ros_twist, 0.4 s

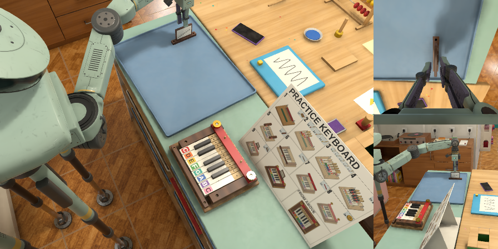R 766 397 110, 0 0 -100, -5 100 0, 20. Base. Camera 293 -545 1012, 23 45 -86, 89 -46 0

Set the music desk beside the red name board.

twist: {linear: {x: 0.000, y: 0.001, z: -0.065}, angular: {x: 0.00, y: 0.00, z: 0.00}}
gripper: {position: 0.020}
cmd_vel: {linear: {x: 0.000, y: 0.000}, angular: {z: 0.000}}
